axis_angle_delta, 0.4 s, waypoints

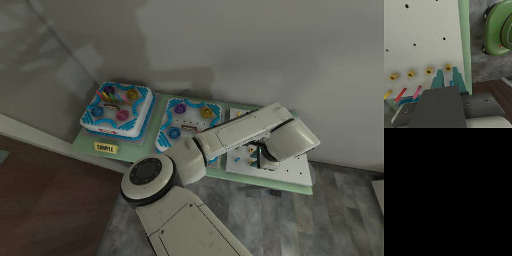R 663 -13 47, 0 0 -100, -100 0 0, 24. Base. Head 10 64. Camera 503 206 580, 43 8 -90, 17 -99 0

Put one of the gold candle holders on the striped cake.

position: 0.0 0.0 -3.0
base: 0.0 0.0 0.0
